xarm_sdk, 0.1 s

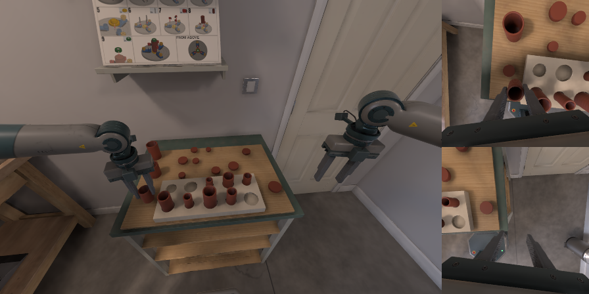R 428 -420 183, 0 0 -100, -21 -98 0, 62. L 489 242 105, 0 0 -100, 26 -97 0, 42. Base. Camera 139 -10 594, 77 -8 -64, -10 -99 0
right.set_servo_cartesian([428.3, -420.1, 182.7, 179.8, 0.1, -11.9])
right.set_gripper_position(410)
left.set_servo_cartesian([489.0, 241.8, 105.3, -179.9, 0.2, 15.0])
left.set_gripper_position(280)
base.move(0.0, 0.0, 0.0)

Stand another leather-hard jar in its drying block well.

right.set_servo_cartesian([428.4, -420.4, 182.8, 179.9, 0.1, -11.9])
left.set_servo_cartesian([527.9, 187.8, 108.4, -180.1, 0.1, 15.0])
left.set_gripper_position(264)
base.move(-0.1, 0.1, 0.0)
